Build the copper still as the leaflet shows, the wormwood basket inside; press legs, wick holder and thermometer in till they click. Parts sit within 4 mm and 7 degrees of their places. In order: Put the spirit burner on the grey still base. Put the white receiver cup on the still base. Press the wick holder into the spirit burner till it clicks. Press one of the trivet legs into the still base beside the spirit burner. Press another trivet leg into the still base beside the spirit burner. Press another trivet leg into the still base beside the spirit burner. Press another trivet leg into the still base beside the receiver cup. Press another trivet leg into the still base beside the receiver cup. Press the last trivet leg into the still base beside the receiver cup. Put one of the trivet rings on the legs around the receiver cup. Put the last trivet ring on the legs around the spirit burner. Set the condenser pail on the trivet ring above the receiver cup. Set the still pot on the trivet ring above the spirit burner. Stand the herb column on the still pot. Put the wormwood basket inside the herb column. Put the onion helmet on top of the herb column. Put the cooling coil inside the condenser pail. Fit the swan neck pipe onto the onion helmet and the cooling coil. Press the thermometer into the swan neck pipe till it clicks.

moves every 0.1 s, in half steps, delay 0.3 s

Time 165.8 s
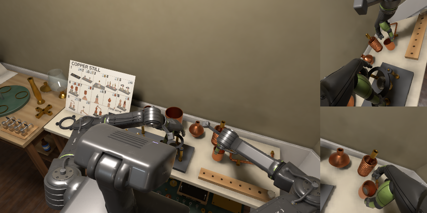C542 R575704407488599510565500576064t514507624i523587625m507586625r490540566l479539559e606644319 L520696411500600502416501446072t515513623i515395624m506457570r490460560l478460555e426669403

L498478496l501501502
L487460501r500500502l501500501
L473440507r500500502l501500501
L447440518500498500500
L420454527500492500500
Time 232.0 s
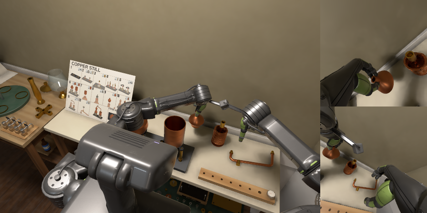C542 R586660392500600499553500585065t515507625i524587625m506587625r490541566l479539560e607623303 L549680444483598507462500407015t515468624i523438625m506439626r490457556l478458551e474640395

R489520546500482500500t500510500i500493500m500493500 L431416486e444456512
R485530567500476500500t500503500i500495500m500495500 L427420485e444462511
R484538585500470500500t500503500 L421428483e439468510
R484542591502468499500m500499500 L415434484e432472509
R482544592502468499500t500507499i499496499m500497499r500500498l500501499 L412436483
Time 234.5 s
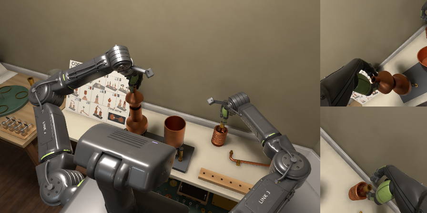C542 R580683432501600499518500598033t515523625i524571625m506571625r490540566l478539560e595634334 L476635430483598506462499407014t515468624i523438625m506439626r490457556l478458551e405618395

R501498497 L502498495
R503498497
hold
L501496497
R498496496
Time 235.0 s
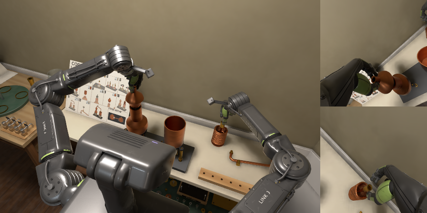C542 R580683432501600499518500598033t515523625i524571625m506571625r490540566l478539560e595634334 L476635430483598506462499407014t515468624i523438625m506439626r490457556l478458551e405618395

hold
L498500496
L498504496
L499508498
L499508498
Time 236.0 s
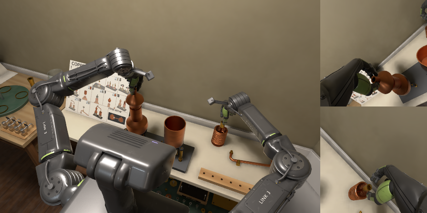C542 R580682432501600499518500598033t515523625i524571625m506571625r490540566l478539560e595634334 L476638429483598506462499407014t515468624i523438625m506439626r490457556l478458551e404619395

L499506498
L499504498
hold
hold
R500506500 L501502497t500489497i500503499m499507497
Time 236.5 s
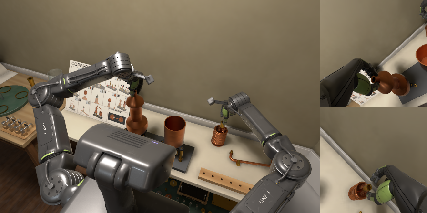C542 R580682432501600499518500598033t515523625i524571625m506571625r490540566l478539560e595634334 L477641429483598507462500407015t515468624i523438625m507439626r490457556l478458551e403620395

R502514499501500502500 Lt500496499i500501500m500502499
R502524499 Lt500501500i500499500m500499500
R501530497 Lt500503500i500497500m500497500
R499526498 Lt500505500i500495500m500495500
R501516497500500500500 Lt501509499i500490500m500490499r500502503l500502504
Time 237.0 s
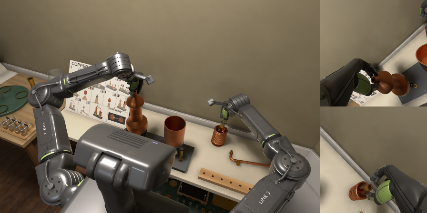C542 R580685432500600500518500598033t515523625i524571625m506571625r490540566l478539560e595635334 L477641429483598507462500407016t514469625i524438625m507438626r490457556l478458551e404620395

Lt501506500i500494501m500493500r500501503l500501503
L498496496m500496500r500502506l501502506
R499498498 Lr500501504l500500503
Rt500506500i500495500m500495500 Lm500501500l500500503
R499500498 Lr500500502l500500502
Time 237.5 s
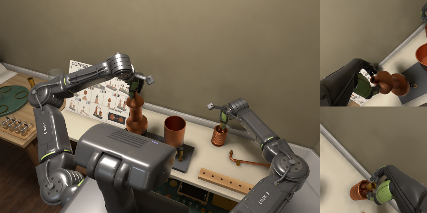C542 R580690432500600499517501598033t515523625i524571625m506571625r490540566l478539560e595638334 L477641429483598507462500407034t515477624i524429625m507429626r490458559l478459554e403621395

Rt500506500i500495500m500495500 Lr500500502
Rt500505500i500495500m500495500 Lr500500502
Rt500505500i500495500m500495500 Lr500500502l501500501
Rt500501500i500495500m500495500
Ri500495500m500495500 Ll500501501
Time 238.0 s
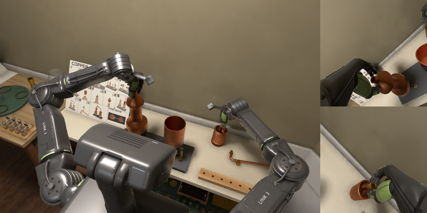C542 R580690432500600499518501598020t515530625i524564625m506564625r490540566l478539560e595638334 L477641429483598507462500407033t515478625i524429626m507429626r490459564l478460558e403621395

Rt500506498i499498499m500498499
Rt501513497i499497499m500497498r500500498l501501498
Rt501518495i499495498m500495497r500500497
Ri499494498l501501497
Ri499492497m499492497r500500497
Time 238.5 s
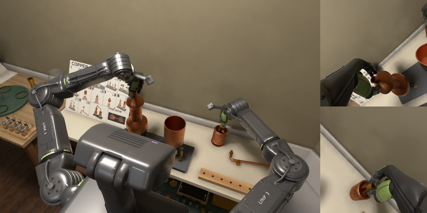C542 R580690432500600499518501598016t515530625i524561626m506561626r490540566l478539559e595638334 L477641429483598507462500407033t515478625i524429626m507429626r490459566l478461560e403621395

Rr500500497l500500498
Rr500500497l500500498
hold
R499490498r500500497l500501498 L498494496
R499478498 L498484496
R498452496r500501497l500501498 L496468502
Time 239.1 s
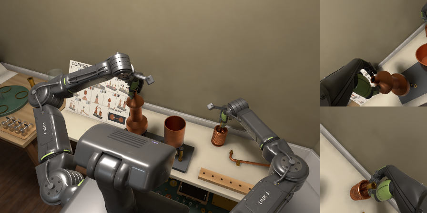C542 R580690432500600499518501598013t515532625i524561625m506561625r490540561l479540555e595638334 L477641429483598507462500407033t515478625i524429626m507429626r490459566l478461560e403621395

R496422495e492464501 L489452509
R493398494e486452504 L473444522497500493500
R486388493r499501499l500501499e482450503 L455444538493500483500
R476388490 L448452546493500477500
R469390487 L453462544494500481500
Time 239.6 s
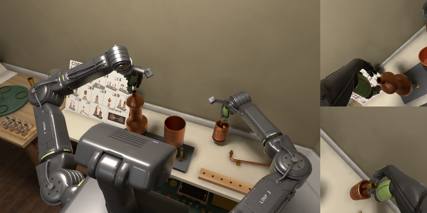C542 R580679432500600499518501598013t515532625i524561625m506561625r491541557l478541552e595634333 L475634431484598506462500407033t515478625i524429626m507429626r490459566l478461560e404618395

R461394484 L464476533495500487500
R450400480 L481490517
R442410475 L493498505
R431418470
R421428468 L499498498
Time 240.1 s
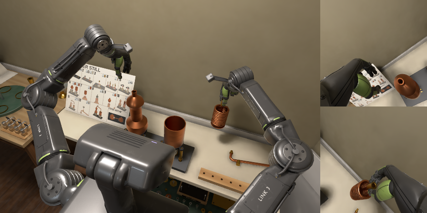C542 R571648429500600500518500598013t515532625i524561625m506561625r490542556l478542551e588618334 L464624442499600500462499408033t515478625i524429626m507429626r490459566l478461560e399620393

R412438466500502500500
R407450463
R407458463
R404464462
R404472462e456464503 L502496495
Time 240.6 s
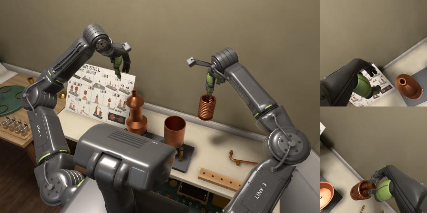C542 R551631422500600500519500598013t515532625i524561625m506561625r490542556l478542551e582608334 L464624442499600500462500407033t515478625i524429626m507429626r490459566l478461560e399620393

R411484464
R427500470
R447516477
R472524486
R492522492
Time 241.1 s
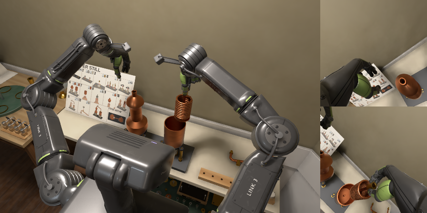C542 R526625413500600500519500598013t515532625i524561625m506561626r490542556l478542551e572599334 L464624442499600500462500407033t515478625i524429626m507429626r490459566l478461560e399620393

R500514496
R501506497
hold
hold
hold
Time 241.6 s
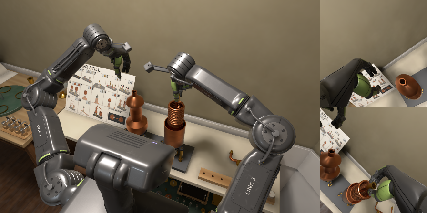C542 R520631411500600499519501598013t515532625i524561625m506561626r490542556l478542551e570599335 L464624442499600500462500407033t515478625i524429626m507429626r490459566l478461560e399620393

hold
hold
hold
hold
R502496495 L503498497
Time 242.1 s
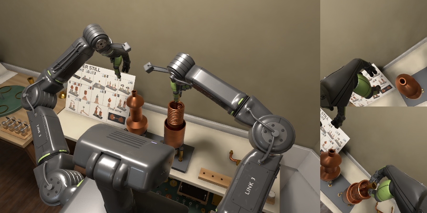C542 R520631411500600499518501598013t515532625i524561625m506561626r490542556l478542551e570600335 L464624442499600500462500407033t515478625i524429626m507429626r490459566l478461560e399620393

hold
hold
hold
R503506497
R502520495
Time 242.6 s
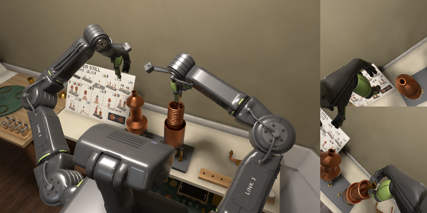C542 R520631411500600499519501598013t515532625i524561625m506561626r490542556l478542551e571600335 L464624442499600500462500407033t515478625i524429626m507429626r490459566l478461560e399620393

R502540495
R503552497
R503558497
R503556497
R501548497
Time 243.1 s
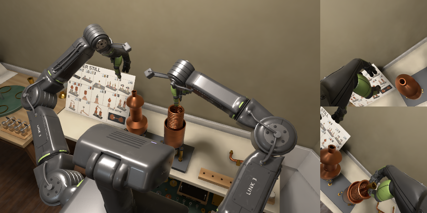C542 R520638411500600499518501598013t515532625i524561625m506561626r490542556l478542551e572601336 L464624442499600500462500407033t515478625i524429626m507429626r490459566l478461560e399620393

R500536496
R500520496
R500508496
R501500497
hold
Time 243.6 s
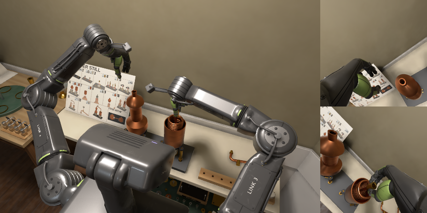C542 R520651411500600499518501598013t515532625i524561625m506561626r490542556l478542551e576607337 L464624442499600500462500407033t515478625i524429626m507429626r490459566l478461560e399620393

hold
hold
hold
R501498497
R501502497
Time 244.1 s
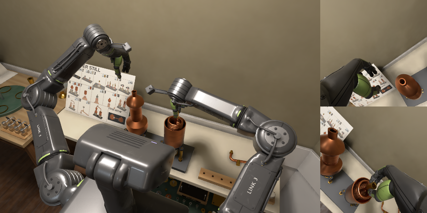C542 R520652411500600499519501598013t515532625i524561625m506561626r490542556l478542551e576607338 L464624442499600500462500407033t515478625i524429626m507429626r490459566l478461560e399620393

R501506497t503515495i498493498m500492496r500501499
R501506497
R501506497
R498506496
R498508496t500515495i498491497
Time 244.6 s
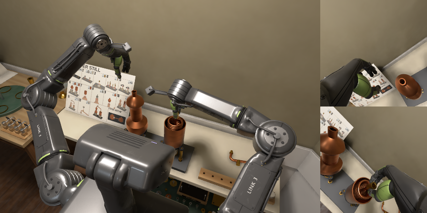C542 R520654411500600499518501598013t516532625i524561625m506561625r490542556l478542551e576608338 L464624442499600500462500407033t515478625i524429626m507429626r490459566l478461560e399620393

R498508496501500497500
R500506496
R500506496
R501508497
R501508497
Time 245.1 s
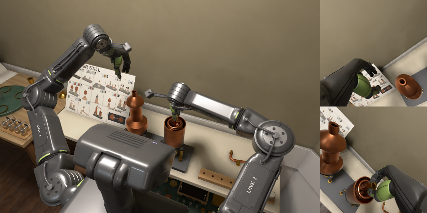C542 R520657411501600500518500598013t517532625i523561625m506561625r490543556l478542551e576609339 L464624442499600500462500407033t515478625i524429626m507429626r490459566l478461560e399620393

R501506497t499515495i499492497
R500506496
R500506496e498498501
R503506497
R501504497
